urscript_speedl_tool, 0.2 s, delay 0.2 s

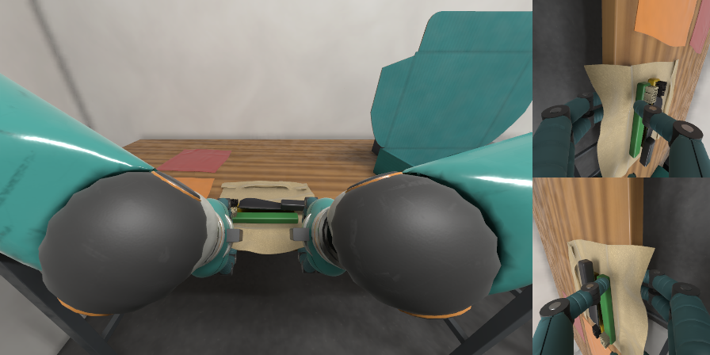R 76 245 240, 0 71 70, -1 70 -71, 29, tips 0 -24 145, 12 23 147, -12 23 146. L -72 246 237, 0 72 69, 0 -69 72, 30, tips 0 24 145, 12 -23 146, -12 -23 146. Base. Head 0 28. Camera 1066, 0 47 88, 100 0 0

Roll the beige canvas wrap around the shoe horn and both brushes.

speedl(in_tool([0.000, 0.017, 0.000, 0.00, 0.00, 0.00]), a=5) # right
rq_move(215) # right
set_thumb([0.000, 0.007, 0.000]) # right
set_index([0.000, 0.000, 0.000]) # right
set_middle([0.000, 0.000, 0.000]) # right
speedl(in_tool([0.001, -0.013, -0.003, 0.00, 0.00, 0.00]), a=5) # left
rq_move(215) # left
set_thumb([0.000, 0.000, 0.000]) # left
set_index([0.000, 0.000, 0.000]) # left
set_middle([0.000, 0.000, 0.000]) # left
set_base([0.000, 0.000, 0.00])
set_head([0.00, 0.00])
